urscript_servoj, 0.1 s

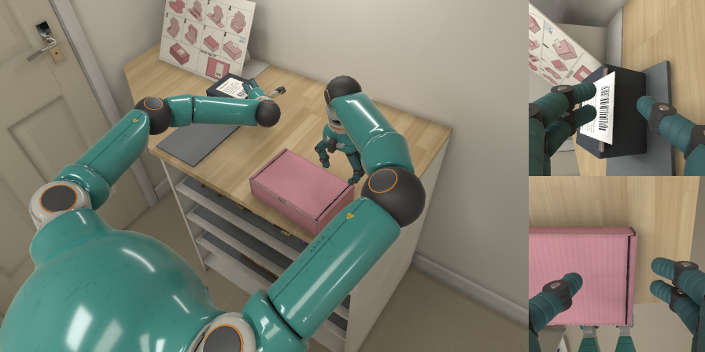R joints 134 47 -99 74 -66 81 -38, 598 -89 141, 3 1 -100, -1 -100 -1, 61, tips 0 -40 145, 12 38 146, -12 38 147. L joints 109 45 -92 63 -149 86 -56, 766 330 93, 57 72 -39, 0 -47 -88, 36, tips 0 27 146, 12 -26 146, -12 -26 146. Torso joints 382. Base. Camera -26 -443 913, 48 47 -74, 62 -78 -10
servoj([2.3319, 0.8207, -1.7250, 1.2893, -1.1595, 1.4197, -0.6712]) # right
rq_move(131) # right
set_thumb([0.000, -0.040, 0.145]) # right
set_index([0.012, 0.038, 0.146]) # right
set_middle([-0.012, 0.038, 0.147]) # right
servoj([1.8979, 0.7827, -1.6051, 1.1034, -2.5972, 1.4943, -0.9780]) # left
rq_move(183) # left
set_thumb([0.000, 0.027, 0.146]) # left
set_index([0.012, -0.026, 0.146]) # left
set_middle([-0.012, -0.026, 0.146]) # left
set_torso([0.382])
set_base([0.000, 0.000, 0.0000])

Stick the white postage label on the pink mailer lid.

servoj([2.3328, 0.8203, -1.7255, 1.2918, -1.1590, 1.4188, -0.6686]) # right
rq_move(140) # right
set_thumb([0.000, -0.036, 0.145]) # right
set_index([0.012, 0.034, 0.146]) # right
set_middle([-0.012, 0.034, 0.147]) # right
servoj([1.8974, 0.7866, -1.6052, 1.1059, -2.5971, 1.4928, -0.9785]) # left
set_middle([-0.012, -0.027, 0.146]) # left
